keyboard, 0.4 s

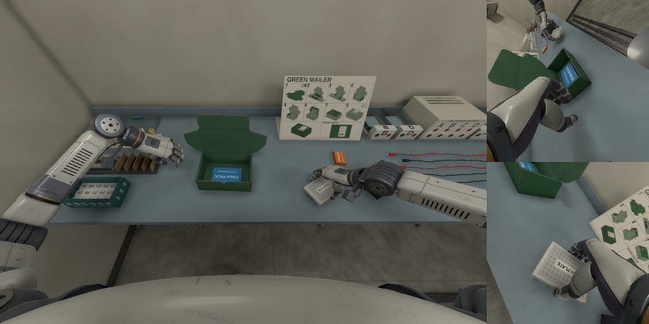R 311 584 329, 1 100 1, -54 0 84, 81, tips 15 0 124, 21 95 126, 4 96 125, -13 95 122, -28 92 108. L -274 508 393, 1 98 20, -100 0 4, 33, tips 15 -23 124, 21 -71 125, 4 -71 125, -13 -72 121, -27 -73 109. Base. Head 0 52. Camera 636, 0 79 62, 100 0 0

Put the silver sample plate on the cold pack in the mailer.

R> r1 x15
